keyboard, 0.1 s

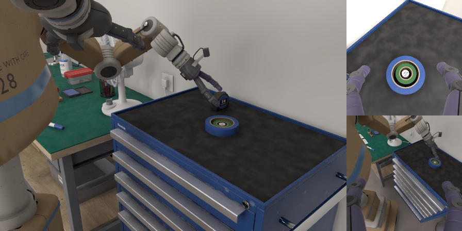R -130 130 563, 2 53 85, 100 -4 1, 126, tips 0 -74 146, 0 74 147. L 140 391 1013, 72 68 -14, -19 1 -98, 116, tips 0 64 147, 0 -68 147. Camera 513, 0 42 91, 100 1 0

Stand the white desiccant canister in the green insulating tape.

L> a4 r8 k1 l2 z10 thumb 0 2 0
